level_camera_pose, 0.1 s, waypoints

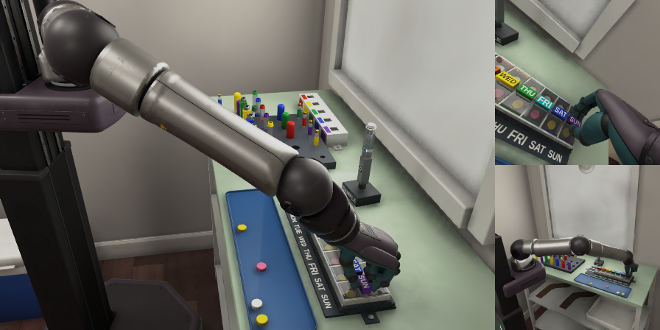R 186 526 510, 2 100 0, 99 -2 14, 12, tips 15 34 124, 24 61 125, 6 62 125, -10 42 57, -22 41 52. Base. Camera 571, 0 51 86, 100 1 0
R547632377502600500599498514012t500500500i500500500m500500500r500500500l500500500 B500500500

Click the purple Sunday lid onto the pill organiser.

R546633378501600500599499514019t500496500i500505500m500505500
